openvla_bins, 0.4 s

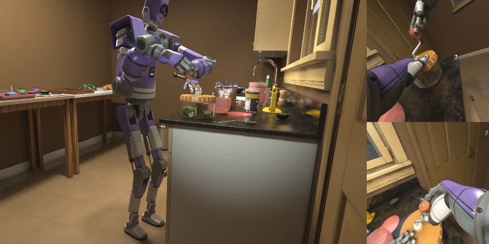R 25 -215 1034, 64 59 50, 51 17 -84, 25, tips 16 26 124, 27 66 126, 5 66 125, -10 43 56. L 32 -106 1222, -5 99 -9, -22 8 97, 29, tips 56 -104 74, 27 -143 97, 5 -153 102, -18 -144 98. Base. Camera 1099, 4 -98 -19

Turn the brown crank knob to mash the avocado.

145 117 190 128 128 128 28 128 128 128 128 127 128 128 128 128 128 128 128 128 128 128 128 128 128 38 128 128 128 128 128 128 128 128 128 128 127 127 128 128 128
